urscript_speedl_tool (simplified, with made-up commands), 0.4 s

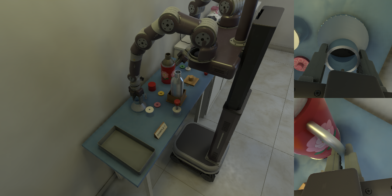R 156 884 1243, -69 71 -12, -17 0 99, 11. L -136 909 887, 0 100 0, -78 0 63, 53. Base. Camera 982, -6 71 70, 100 8 0

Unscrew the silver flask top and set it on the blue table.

right: speedl(in_tool([0.000, 0.000, 0.000, 0.00, 0.00, 0.00]), a=5)
right: rq_move(255)
left: speedl(in_tool([0.000, 0.000, 0.000, -0.01, 0.00, 0.00]), a=5)
left: rq_move(64)
set_base([0.000, 0.000, 0.000])
